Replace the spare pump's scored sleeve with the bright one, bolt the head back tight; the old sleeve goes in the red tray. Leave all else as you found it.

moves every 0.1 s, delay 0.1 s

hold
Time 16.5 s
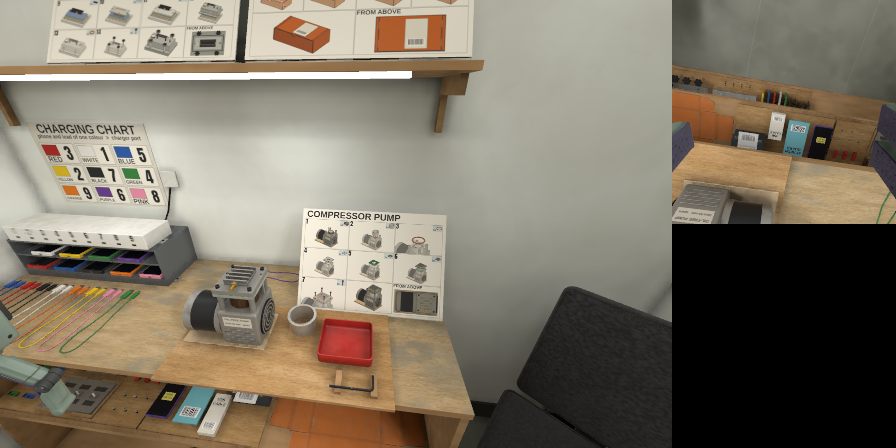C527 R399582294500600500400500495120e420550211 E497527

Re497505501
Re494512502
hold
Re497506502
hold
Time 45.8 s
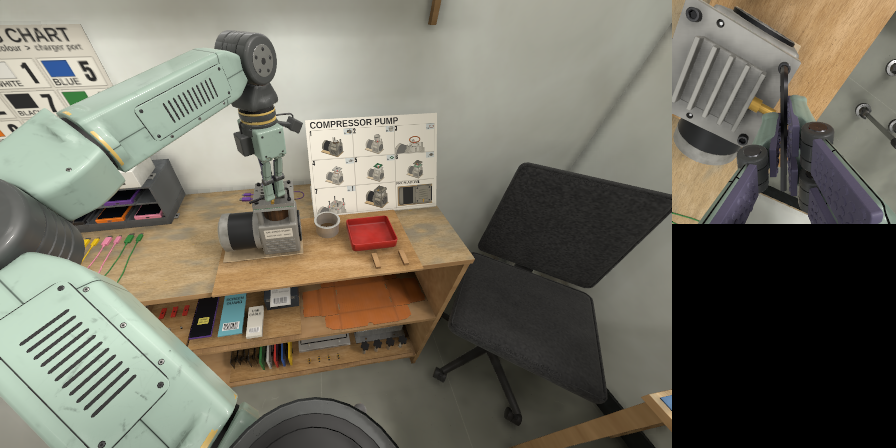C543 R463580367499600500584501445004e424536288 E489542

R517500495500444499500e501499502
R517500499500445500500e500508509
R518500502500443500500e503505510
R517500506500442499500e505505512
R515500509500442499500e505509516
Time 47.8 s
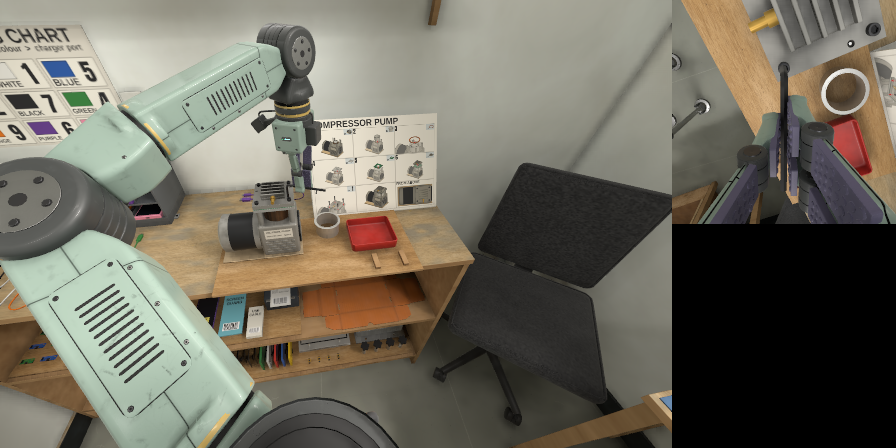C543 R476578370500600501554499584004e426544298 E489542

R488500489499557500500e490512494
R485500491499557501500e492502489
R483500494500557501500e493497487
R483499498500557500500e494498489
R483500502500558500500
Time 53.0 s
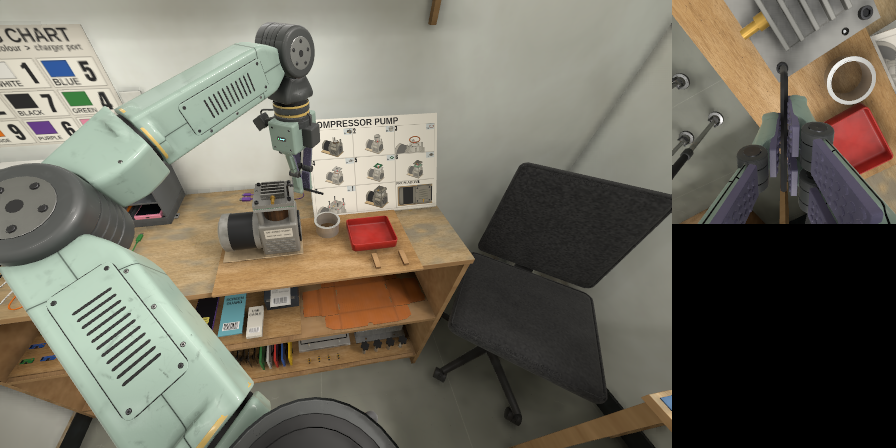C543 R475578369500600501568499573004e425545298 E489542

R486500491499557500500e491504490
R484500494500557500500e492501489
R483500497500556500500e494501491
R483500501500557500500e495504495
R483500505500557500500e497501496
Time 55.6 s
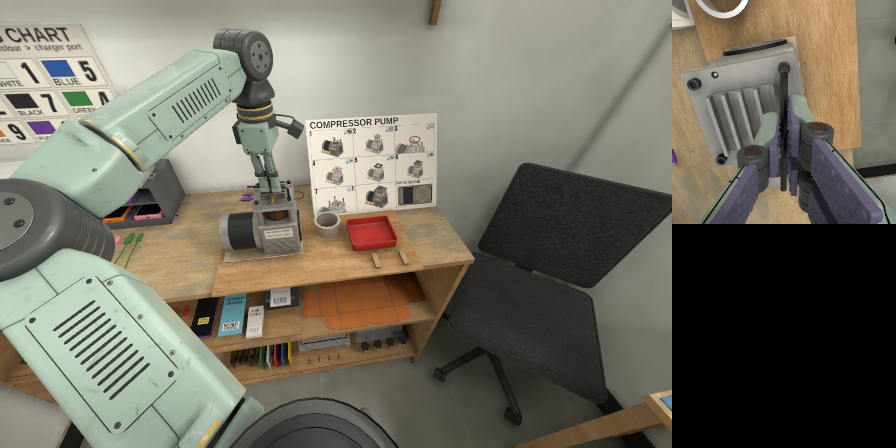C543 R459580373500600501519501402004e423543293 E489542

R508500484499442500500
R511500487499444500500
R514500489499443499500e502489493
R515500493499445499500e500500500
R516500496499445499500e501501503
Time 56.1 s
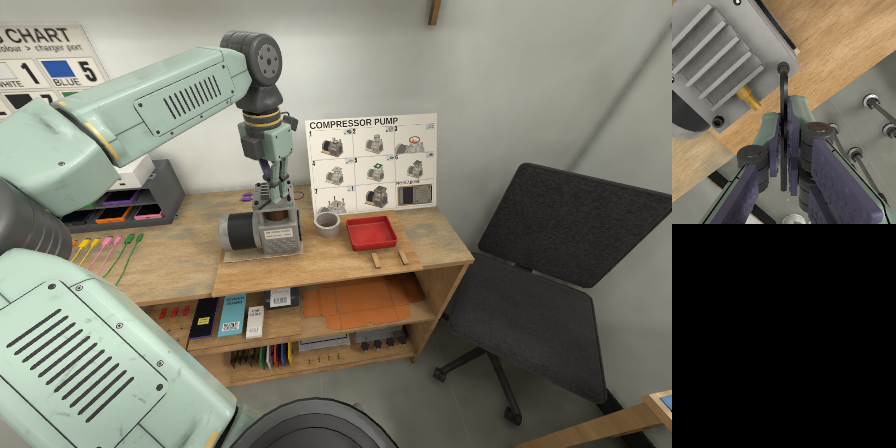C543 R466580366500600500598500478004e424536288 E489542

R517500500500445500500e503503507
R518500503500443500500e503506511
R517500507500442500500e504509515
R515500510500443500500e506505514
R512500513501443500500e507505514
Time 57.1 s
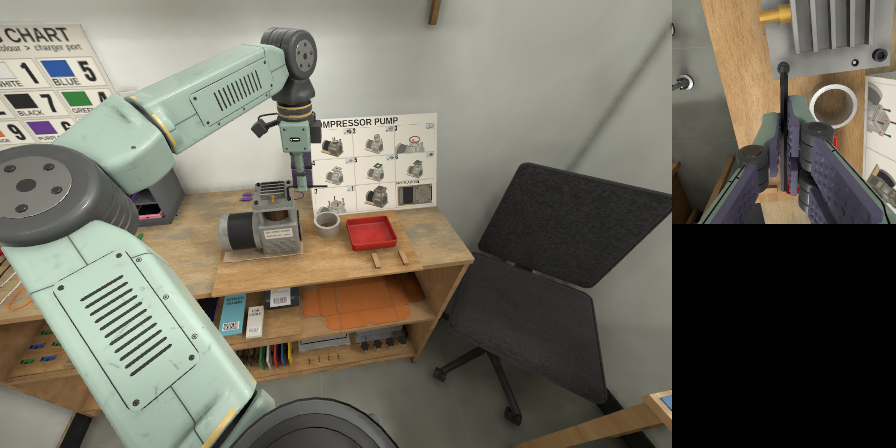C543 R477580377500600499476501597004e432537301 E489542

R496497510501464500500e507490501
R499494503501490501500
R503494494501521501500
R505497487500544500500
R503500483500555500500
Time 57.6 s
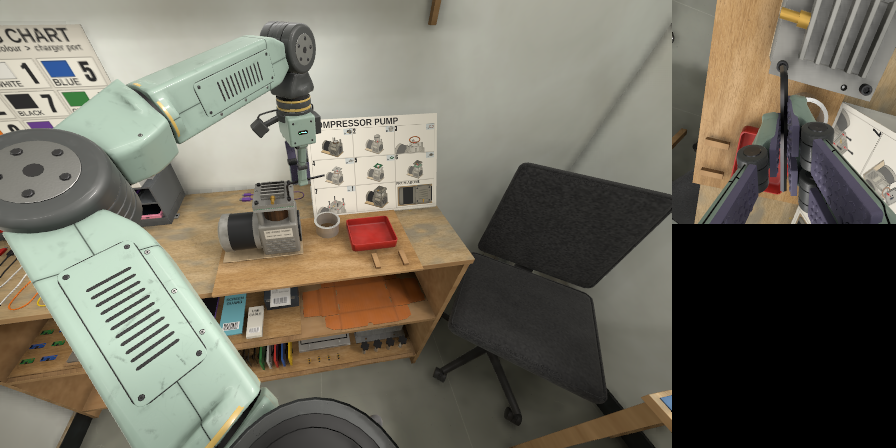C543 R477578376500600501488499599004e432536300 E489542

R499500482500556500500
R496500483499556500500
R493500484499557500500
R490500486500557500500
R487500489500556500500
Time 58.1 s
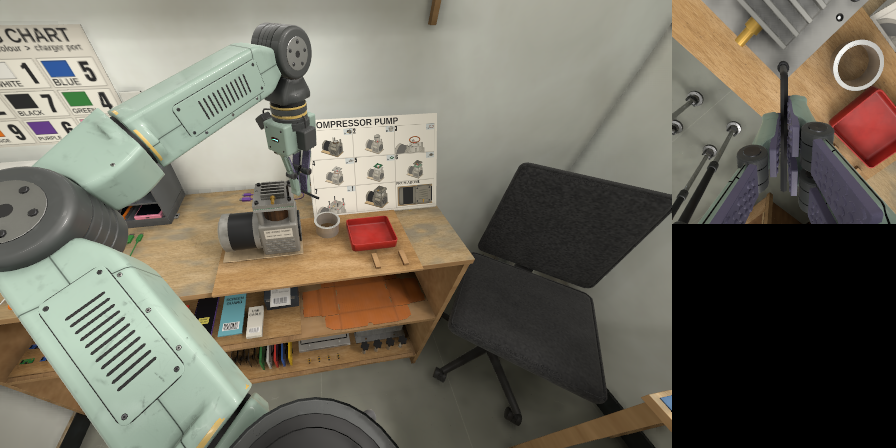C543 R474578367500600501580499560004e425545297 E489542

R485500492499557501500e492505491
R483501495500558501500e493502491
R483500498500557500500e494505494
R483500502500557500500e495504495
R483500507500557501500e498502498
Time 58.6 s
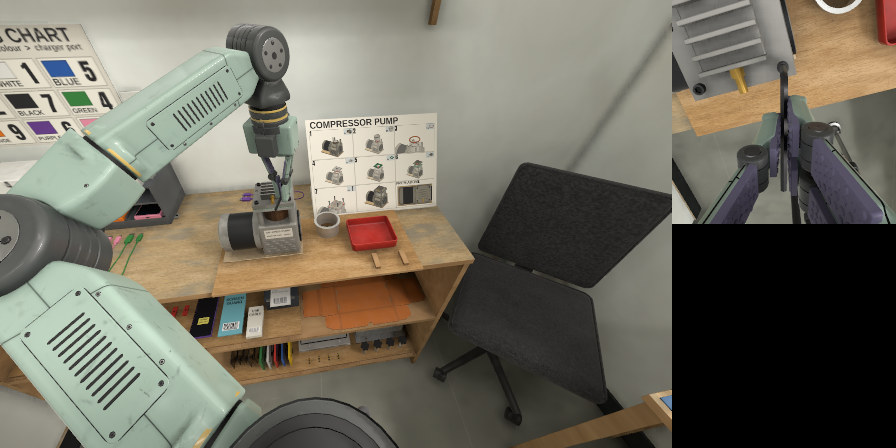C543 R466578366500600500595500470004e421548293 E489542

R485500510500558501500e501497500
R488500512500558500500e503498503
R490500514500557500500e505496505
R493500516500558500500e506501510
R498499518500557500500e509497511
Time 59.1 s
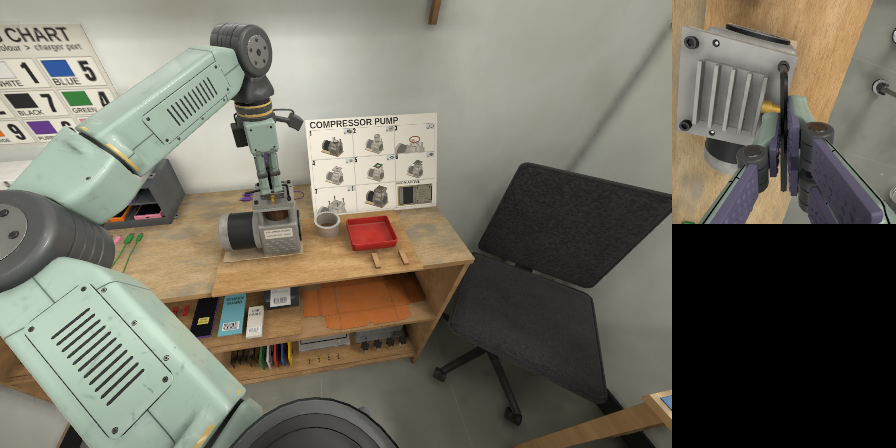C543 R459578374501600499508499400004e423547296 E489542

R502500518501556500500e510497512
R504500516501555501500e509502513
R504501511501539501500
R502503504500515500500
R500504500
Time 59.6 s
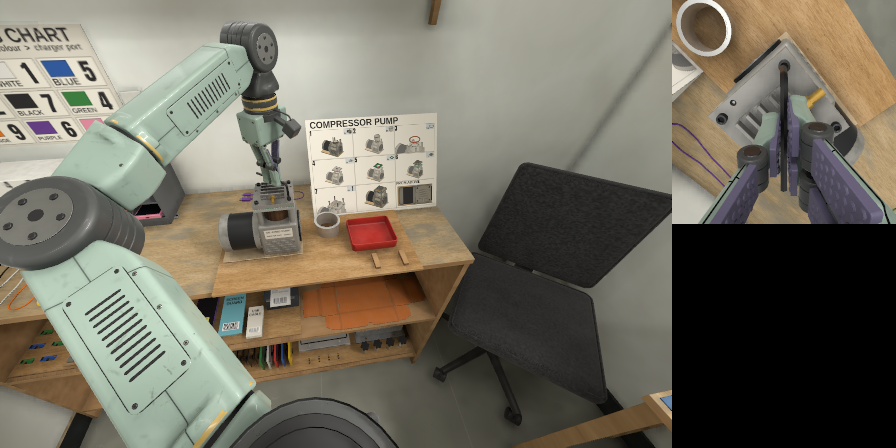C543 R460578379500600500446500416004e426548302 E489542

R500506500
hold
hold
R500501500
hold
R500501499501499500500
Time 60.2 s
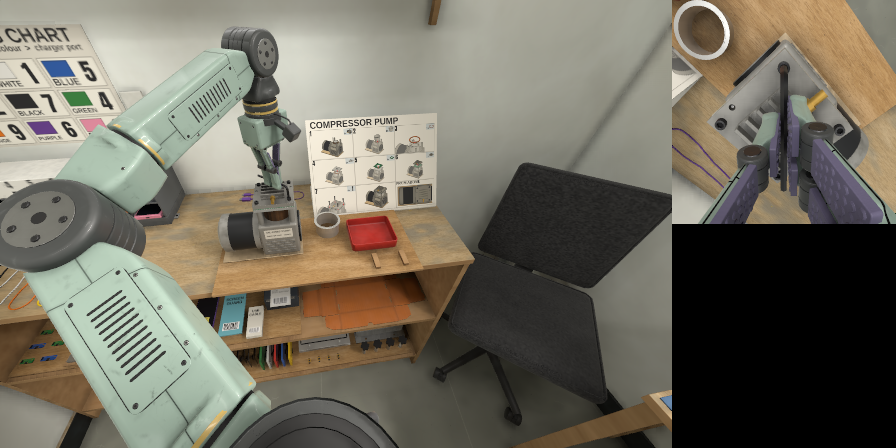C543 R460580379500600500446500416004e426549302 E489542

R498501494500481500500
R495500488500458500500
R497500483500446500500
R500500482500443500500
R504500483499443500500
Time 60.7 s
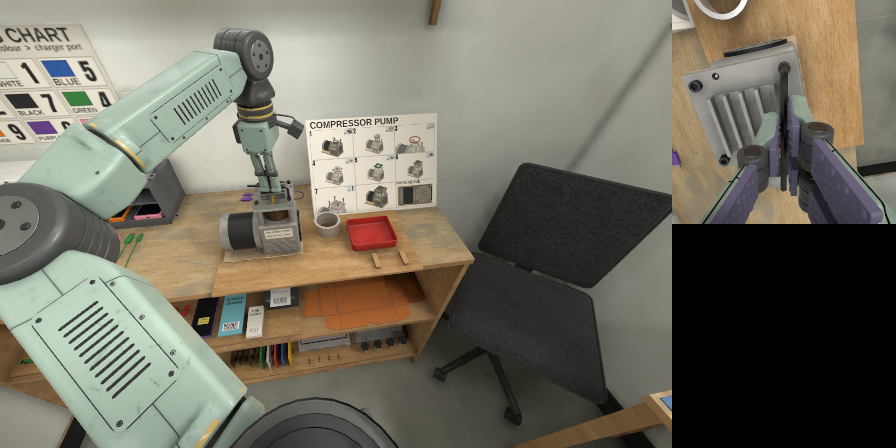C543 R459580373500600501515501401004e423545294 E489542

R507500484498442499500
R511500486499443499500
R514500488499443500500
R516500492499442500500e504488495
R517500495500444499500e503495500
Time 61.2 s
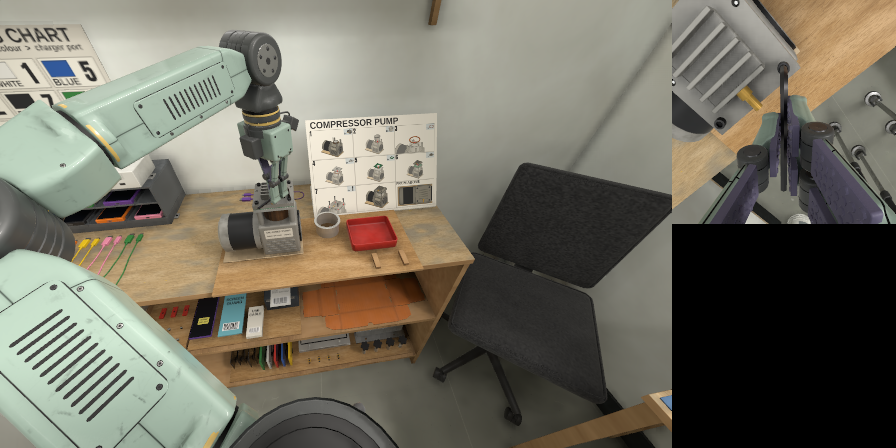C543 R465580366499600500594501466004e424536288 E489542

R517500499500444499500e501506508
R517500503500444500500e503508512
R516500507500443500500e504509515
R515500510500442500500e505508515
R512500513500443499500e508502514
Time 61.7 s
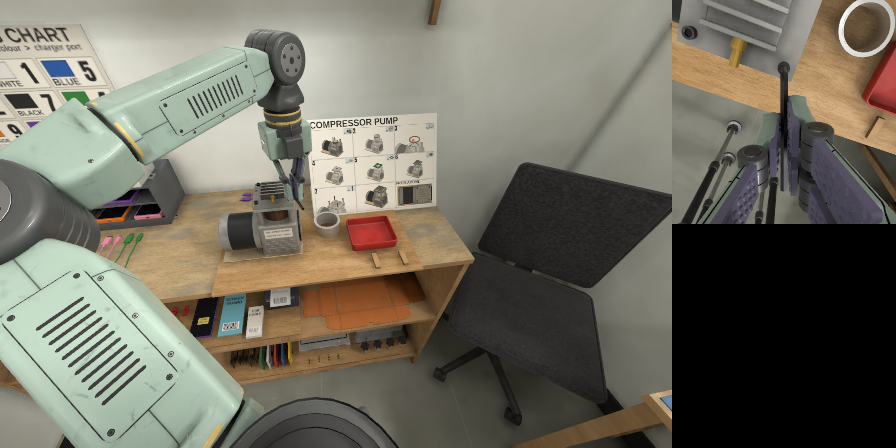C543 R474580368500600499575501566004e426538294 E489542

R509500515501443500500e509501513
R506501517501442501500e509501512
R503500518501441500500e510498511
R498500518501442500500e507501510
R495500517501443500500e507499508
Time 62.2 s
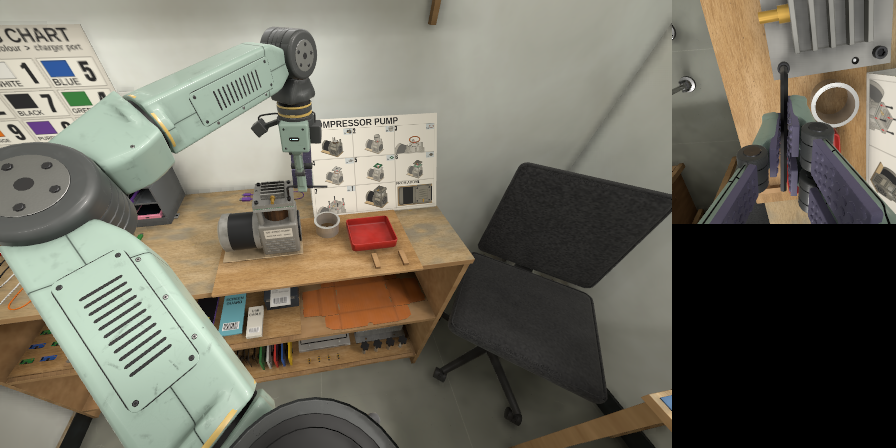C543 R477580377501600499468501595004e431539301 E489542

R495498511500461501500e506495503
R498494503500488501500e504495500
R502493495501518500500e498501498
R504496488501542500500e492508497
R504500483500554500500e488513496
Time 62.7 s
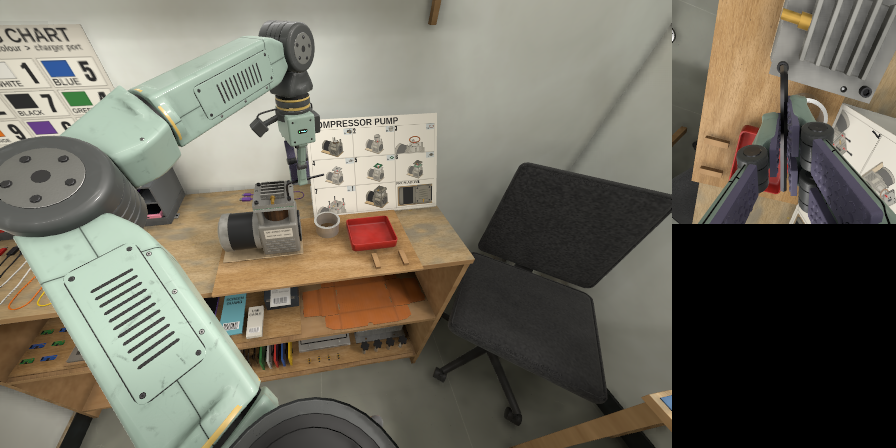C543 R477578376500600500485500599004e432539302 E489542

R501501482500557500500e488511494
R497500483500556500500e489509492
R493500484500558500500
R490500486499557500500
R487500488499557500500e489509492
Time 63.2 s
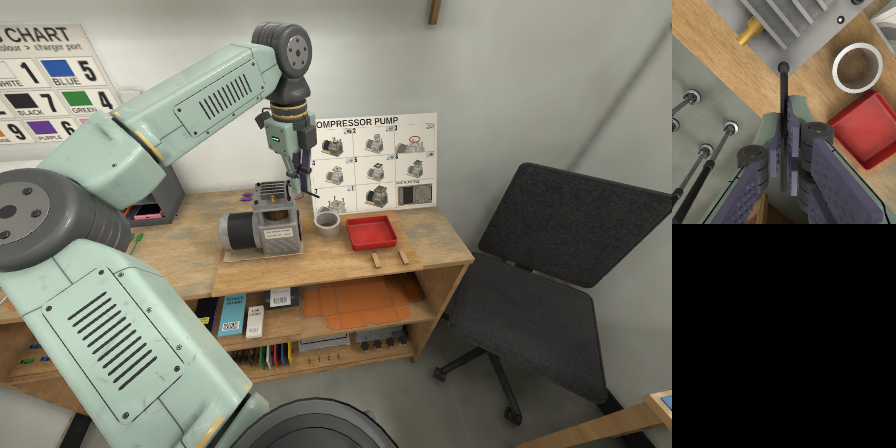C543 R474578367500600500579500561004e425545298 E489542

R485500491500557500500e491504490
R484500495500557500500e493498488
R483500499500556500500e495501493
R483500502500557500500e495505496
R483500506500558500500e497503497
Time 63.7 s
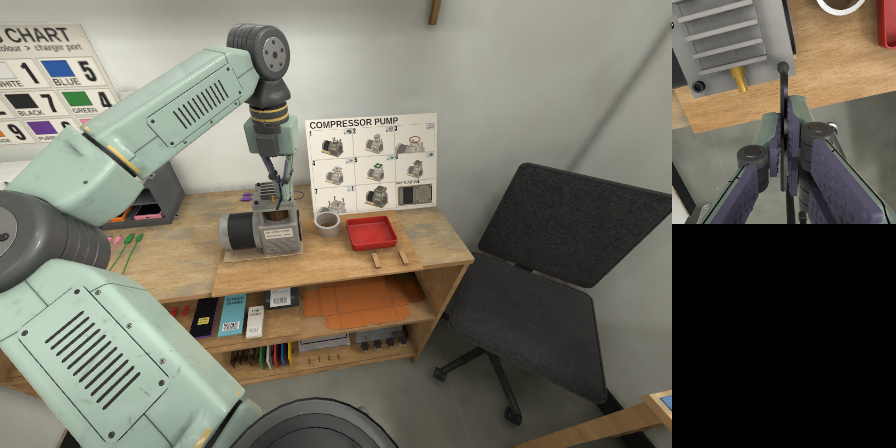C543 R465578366501600500592499460004e421547293 E489542

R484500509500557501500e500503502
R488500512500556501500e503499503
R491500514500557500500e504500506
R493500516501558500500e506495506
R497500517501557500500e508498511
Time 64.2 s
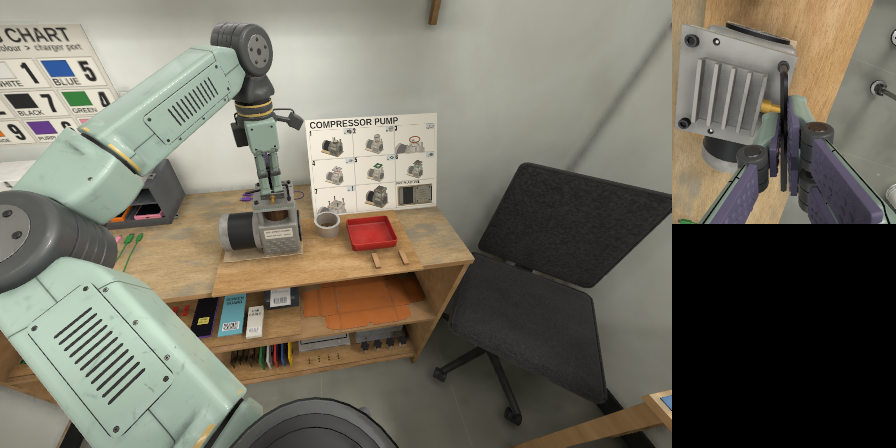C543 R459578372500600500521500402004e423547296 E489542

R501499517501557500500e509502514
R504500517500556500500e511497513
R504502512500541501500e508495507
R502502505501517501500
R500504501
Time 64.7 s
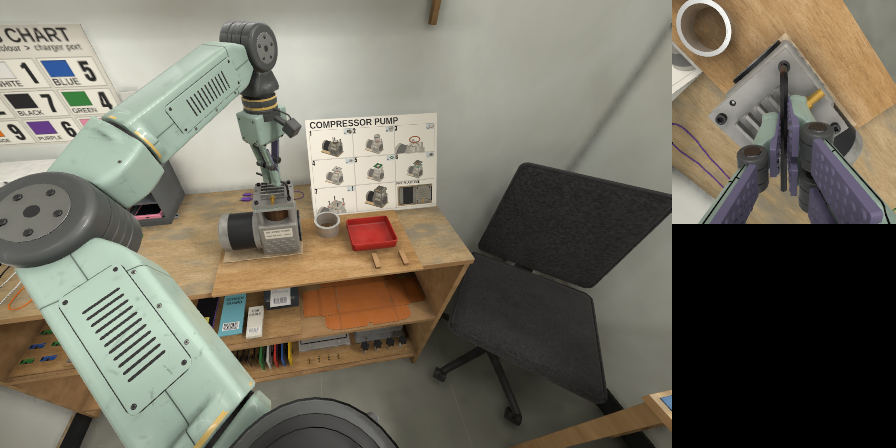C543 R460578379499600500446500416004e427546301 E489542

R500506500
hold
R500503500500500500500
hold
hold
R497500493500476500500
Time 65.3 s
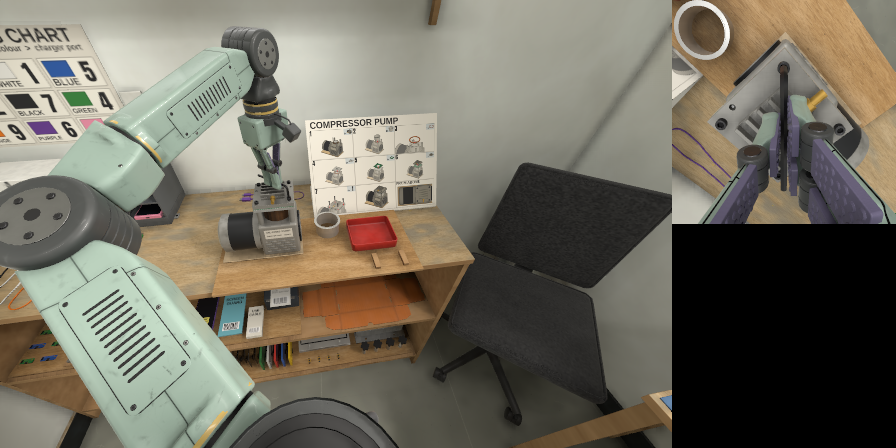C543 R460580379500600500445500416004e426547301 E489542

R495500486500452500500
R497500482500443500500
R501500482499442500500
R505500482499442500500
R508500484499443499500
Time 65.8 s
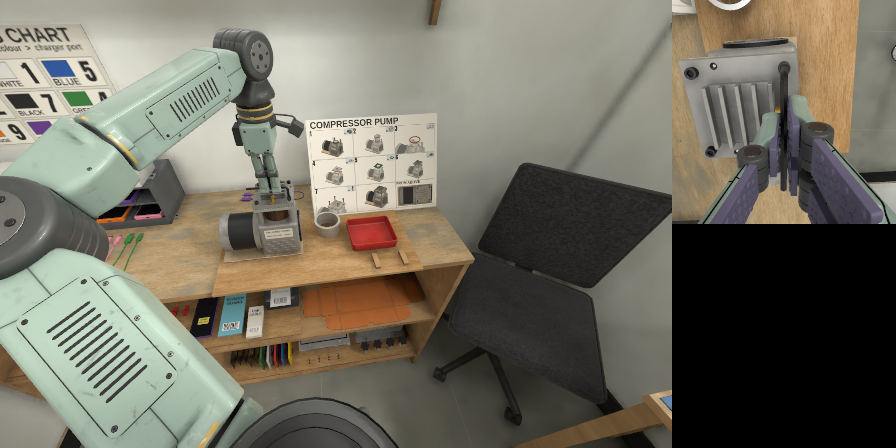C543 R459580372500600500529500404004e423540291 E489542

R512500486499442499500
R514500489499444500500e502490493
R516500493499445500500e501499500
R516500496500446499500e501501503
R517500500500444499500e502503507
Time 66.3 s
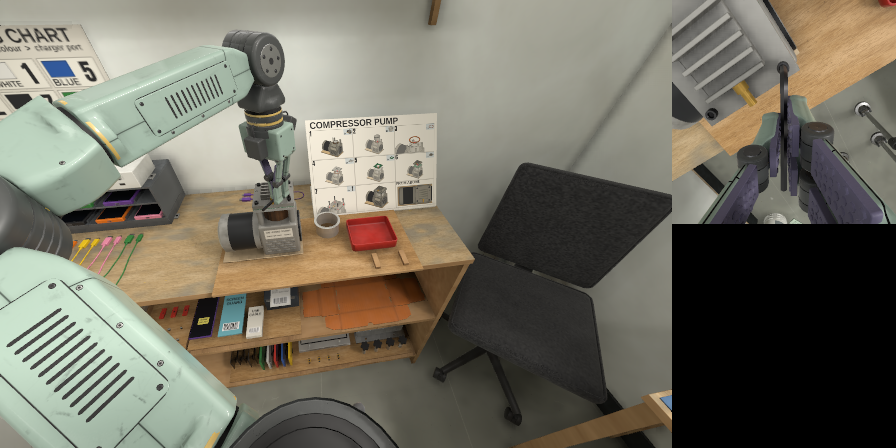C543 R467580365500600500599500487004e424535288 E489542

R518500503500442500500e502508512
R516500507500443500500e503512516
R515500510500443500500e506505513
R512500513501441500500e508504515
R509500515501442500500e509500512
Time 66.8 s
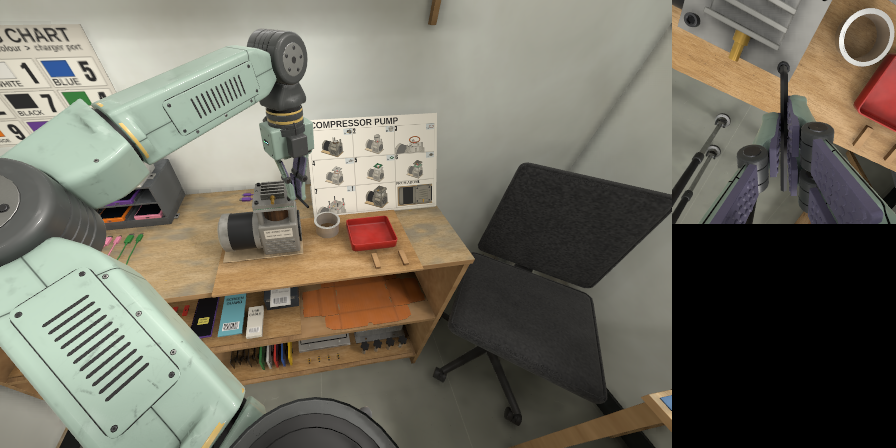C543 R475580369500600499559501581004e427538296 E489542

R506500517501442500500e509503514
R502500518500443500500e509499510
R498500518501442500500e510492506
R495500517501444501500e510488502
R495497511501463501500
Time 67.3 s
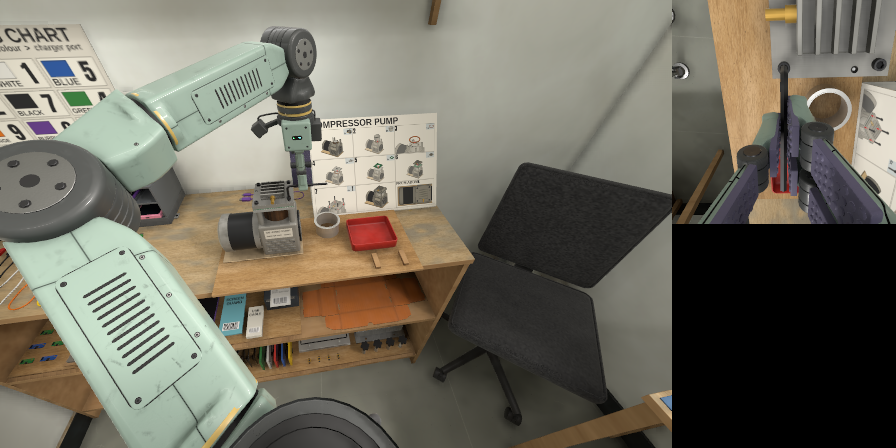C543 R476580378501600499457501590004e433536301 E489542

R498494503501491501500
R502494494501520500500
R505498487500543500500
R503500483500554500500
R500500482500557500500
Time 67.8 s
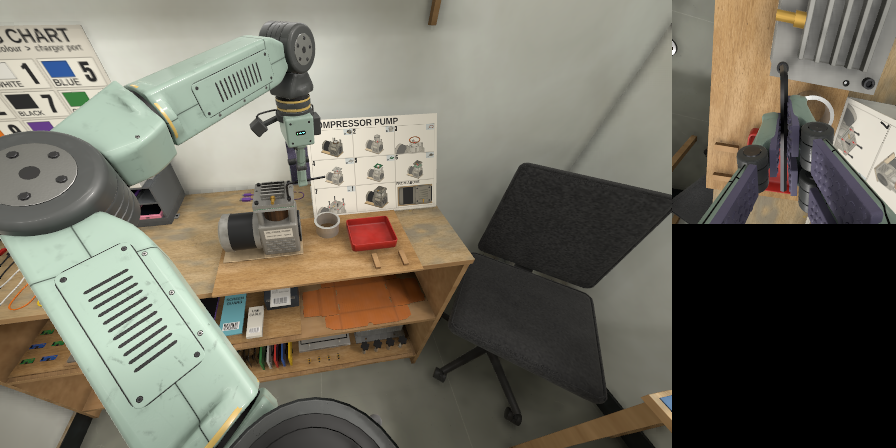C543 R477578376500600500487500599004e431538300 E489542

R496500483499557500500
R493500484499558500500
R490500486500557500500
R487500488500556500500
R485500492500557500500e491508492
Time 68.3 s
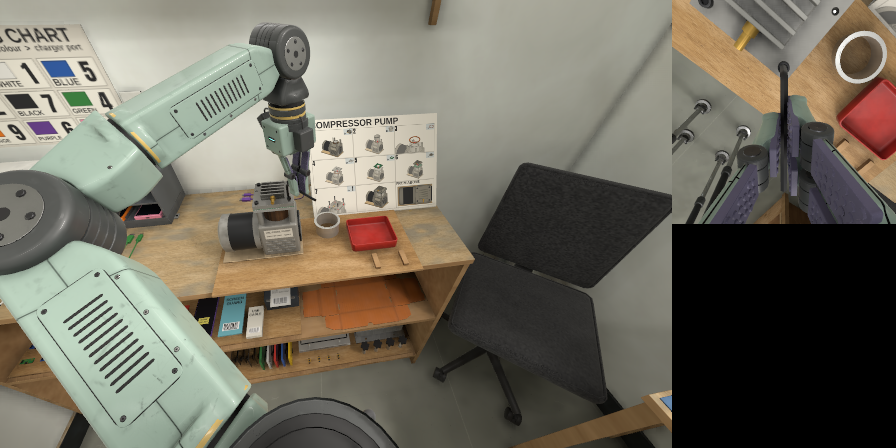C543 R473578367500600500586500551004e423546296 E489542

R484500496500557500500e493502491
R482500499500558501500e495503494
R483500502500557501500e497501496
R484500506500556500500e498504499
R485500509500557500500e500499500
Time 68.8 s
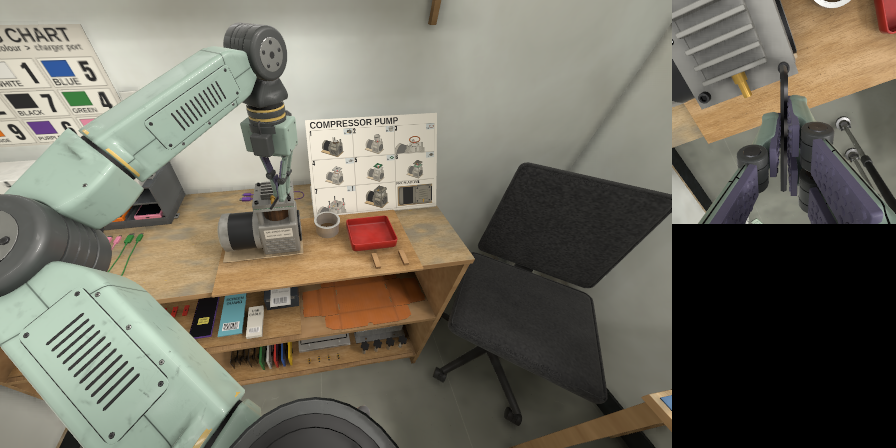C543 R465578366500600500591500459004e421548293 E489542

R487500512500558500500e503497503
R490500515500557501500e506494505
R494500517500558501500e507500510
R497500518501558500500e508501513
R501500517501557500500e509498511
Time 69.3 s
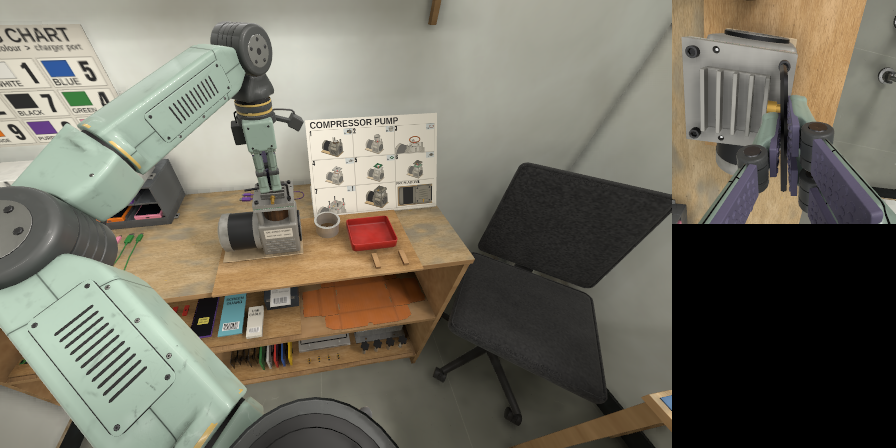C543 R459578374500600499509499400004e424547297 E489542

R504500516501556500500e509500512
R505501511500539500500
R502503505500516500500
R500504500
R500505499
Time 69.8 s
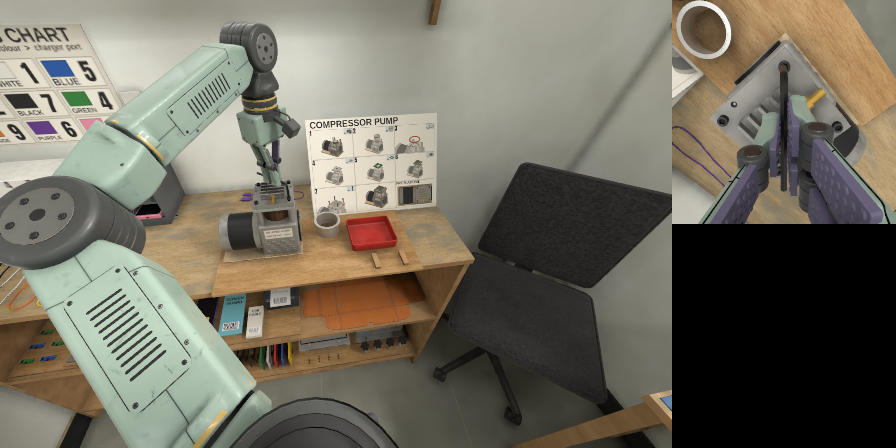C543 R460579379500600500445500416004e426548301 E489542

hold
R500502500
R500501500
hold
R500501500500499500500
R498501495500482500500
R496500488500461501500
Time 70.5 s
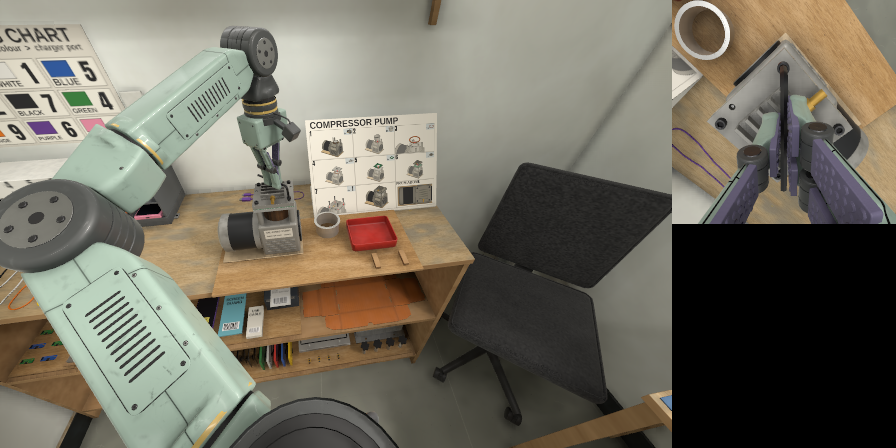C543 R460580378500600500455500411004e425548300 E489542

R497500484500449500500
R499500483500447500500
R503500484499446499500
R506500485499447500500
R509500486499446500500
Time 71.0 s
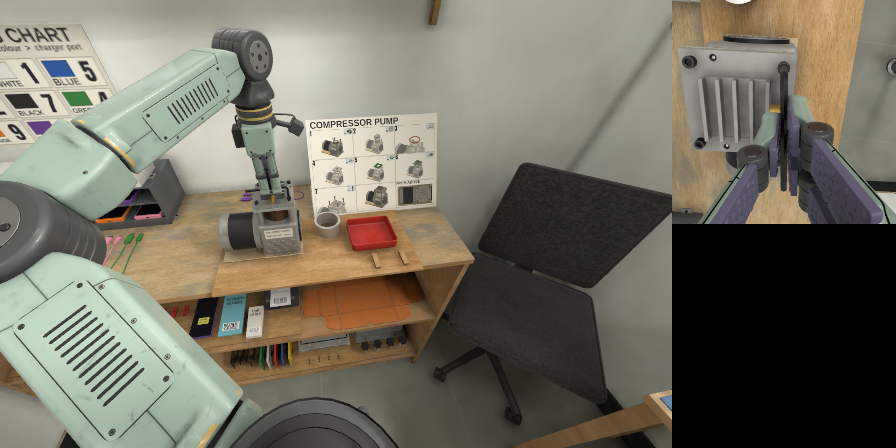C543 R460579370500600500548501412004e422541291 E489542

R512500488499446500500e500490491
R514500491499447499500e500496496
R516500493500445499500e500502501
R516500497500446500500e502503505
R516500500500447500500e503502508
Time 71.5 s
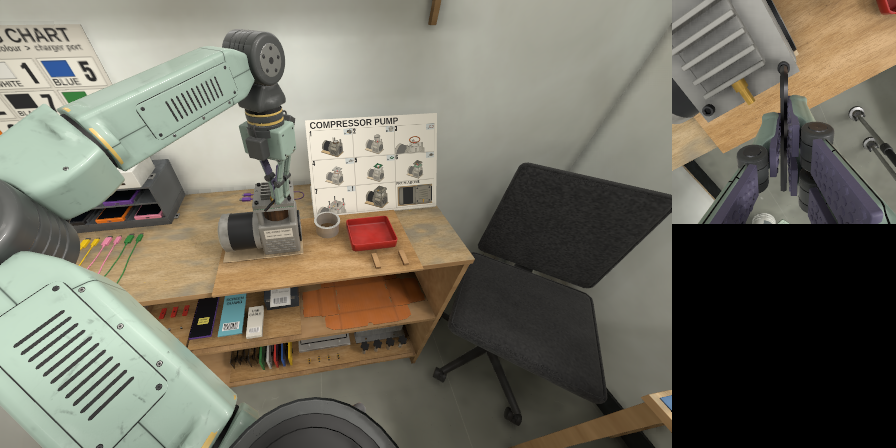C543 R467579365500600500599500485004e423538290 E489542

R511497501500467499500e503499505
R503494500500492499500e501499501
R492492501500519500500e498506501
R483493503500541500500e495512502
R479494506500551500500e496509502
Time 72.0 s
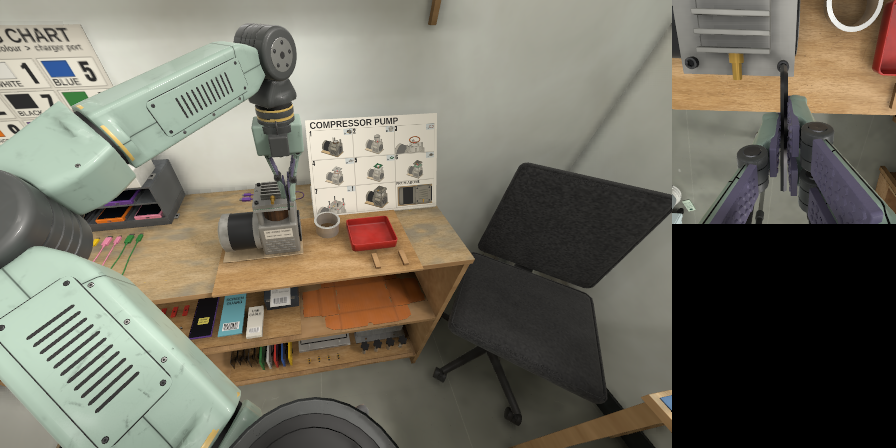C543 R468577366500600500600500502004e423541291 E489542

R479494509500553500500
R477495515501554500500
R475498521501554500500
R474500526500554501500
R476500529500554501500
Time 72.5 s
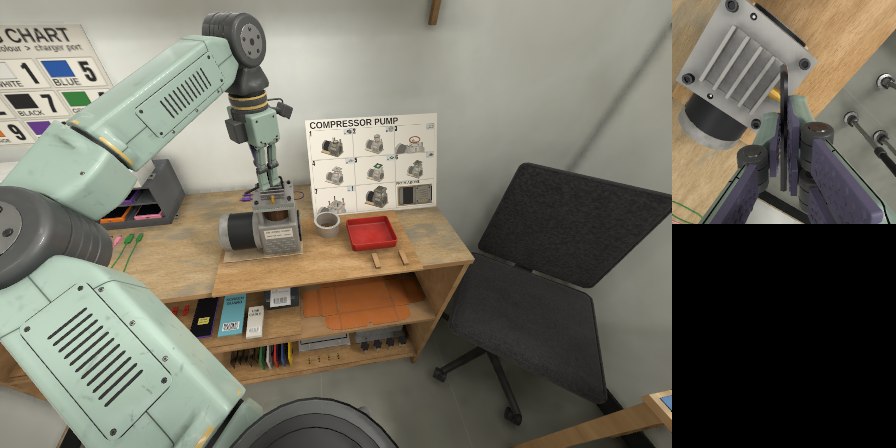C543 R456575373501600500558499418004e423548297 E489542

R479500530501555501500e514497517
R484501529501553501500e516494515
R487499530502555501500
R491500529502555501500
R496501526501553501500
